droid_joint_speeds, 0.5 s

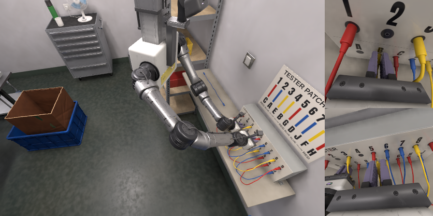R joints 82 33 -112 76 18 -4 -106, 710 -137 176, 67 57 -47, 64 -76 0, 11. L joints 38 -13 -42 50 -45 -80 -93, 650 20 68, 68 56 -48, 64 -77 0, 11. Torso joints 453. Base. Camera 455 -748 1004, -31 55 -77, 89 46 -3

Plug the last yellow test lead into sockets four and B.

[0.00, 0.00, 0.00, 0.00, 0.00, 0.00, 0.00, 1.00, 0.00, -0.01, 0.01, -0.01, 0.00, -0.01, 0.01, 0.78, 0.000, 0.001, 0.000, 0.002]
